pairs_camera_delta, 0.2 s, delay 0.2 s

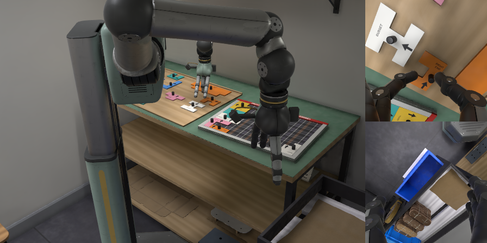R 206 88 933, 5 88 48, -3 -48 88, 126, tips 0 -75 145, 23 74 147, 0 74 147, -23 74 147. L 111 -157 1945, 4 88 47, 27 -46 85, 25, tips 0 22 145, 23 -100 131, 0 -21 146, -23 -102 130. Base. Camera 873, -5 -88 -48

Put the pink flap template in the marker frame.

R: position x=+0 y=+0 z=+0 rotation rx=+0.1 ry=+0.0 rz=+0.0 | L: position x=-102 y=-21 z=+50 rotation rx=+1.1 ry=+10.4 rz=+4.8 grip=-1 thumb thumb_x=+0 thumb_y=+0 thumb_z=+0 index index_x=+0 index_y=-3 index_z=-3 middle middle_x=+0 middle_y=+0 middle_z=+0 ring ring_x=+0 ring_y=+0 ring_z=-1 | base forward=+0 left=+0 turn_left=+0.0
